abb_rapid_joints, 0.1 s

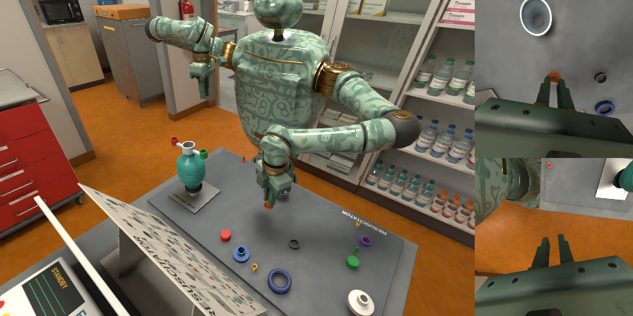R joints 125 43 -87 132 -100 113 -58, 333 -149 271, 0 0 -100, 94 34 0, 18. L joints 97 54 -97 110 116 -98 63, 470 256 86, 1 0 -100, 39 92 0, 14. Torso joints 288. Base. Camera 925 489 625, -62 -49 -61, -63 77 2
T_ROB_R: MoveAbsJ [124.6,43.4,-87.4,131.6,-100.5,113.3,-58.1], vmax, fine, tool0;
T_ROB_R: g_MoveTo 18.2;
T_ROB_L: MoveAbsJ [97.5,53.8,-97.3,109.8,115.6,-98.3,63.2], vmax, fine, tool0;
T_ROB_L: g_MoveTo 14.2;
Set_torso [288.0];
Set_base [0.0,0.0,0.0];

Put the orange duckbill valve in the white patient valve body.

T_ROB_L: MoveAbsJ [105.0,53.7,-97.1,110.3,124.5,-104.2,70.0], vmax, fine, tool0;
T_ROB_L: g_MoveTo 12.5;
Set_base [0.0,0.1,0.0];
